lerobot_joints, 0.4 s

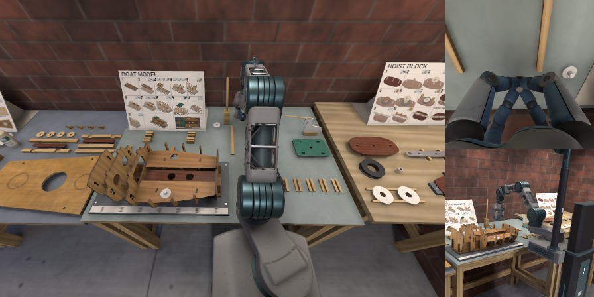R joints -23 25 37 76 -1 58 -44, 716 59 56, 15 1 -99, 72 69 11, 9, tips 0 -14 155, 13 0 156, 0 14 155, -14 0 156. Torso joints 579. Base. Head 0 52. Camera 16 163 664, 62 0 -78, 0 -100 0
{"j1.pos": -23.4, "j2.pos": 24.5, "j3.pos": 37.4, "j4.pos": 76.4, "j5.pos": -0.9, "j6.pos": 57.5, "j7.pos": -43.9, "grip.pos": 6, "thumb_x.pos": 0.0, "thumb_y.pos": -13.9, "thumb_z.pos": 155.4, "index_x.pos": 13.4, "index_y.pos": 0.0, "index_z.pos": 156.0, "middle_x.pos": 0.0, "middle_y.pos": 14.2, "middle_z.pos": 155.3, "ring_x.pos": -14.4, "ring_y.pos": 0.0, "ring_z.pos": 155.7, "t1.pos": 578.7, "forward.pos": 0.0, "left.pos": 0.0, "turn_left.pos": 0.0, "pan.pos": 0.0, "tilt.pos": 51.5}

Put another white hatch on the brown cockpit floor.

{"j1.pos": -30.5, "j2.pos": 25.8, "j3.pos": 24.9, "j4.pos": 89.6, "j5.pos": 0.5, "j6.pos": 60.1, "j7.pos": -39.1, "grip.pos": 0, "thumb_x.pos": 0.0, "thumb_y.pos": -6.9, "thumb_z.pos": 151.4, "index_x.pos": -1.6, "index_y.pos": 0.0, "index_z.pos": 147.0, "middle_x.pos": 0.0, "middle_y.pos": 0.2, "middle_z.pos": 148.3, "ring_x.pos": -0.4, "ring_y.pos": 0.0, "ring_z.pos": 147.7, "t1.pos": 578.7, "forward.pos": 0.0, "left.pos": 0.0, "turn_left.pos": 0.0, "pan.pos": 0.0, "tilt.pos": 51.5}
